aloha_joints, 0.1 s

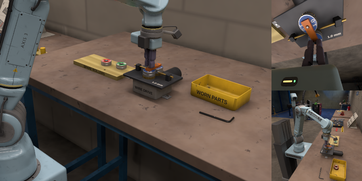R joints 35 14 12 97 -27 82 143, 469 -192 108, 1 -1 -100, -14 -99 1, 8. Torso joints 458. Camera -307 -804 478, 68 59 -43, 66 -75 2
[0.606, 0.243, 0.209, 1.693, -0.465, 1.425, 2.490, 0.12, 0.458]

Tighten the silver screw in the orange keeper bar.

[0.563, 0.233, 0.147, 1.705, -0.441, 1.418, 2.812, 0.00, 0.458]
